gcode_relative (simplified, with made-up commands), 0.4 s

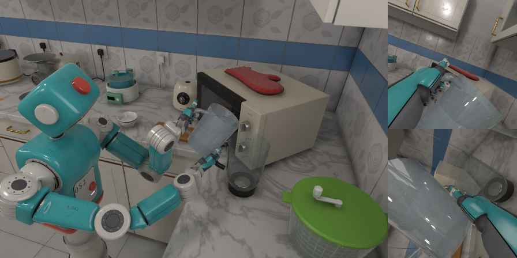R 394 210 218, -34 84 42, 73 52 -44, 12, tips 45 58 57, 20 77 77, 3 82 82, -12 78 78, -28 65 67. L 383 219 323, 83 54 -13, 49 -83 -27, 0, tips 36 -66 51, 15 -28 39, 4 -29 34, -8 -27 30, -19 -28 38. Camera 544 -431 701, -24 81 -54, 95 30 2

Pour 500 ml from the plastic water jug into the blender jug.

T1 G91 G1 X-1.9 Y-1.3 Z-3.0 A-1.5 B4.3 C-0.1 S12.0
T2 G91 G1 X6.4 Y1.8 Z-2.6 A-1.7 B4.4 C0.0 S0.0
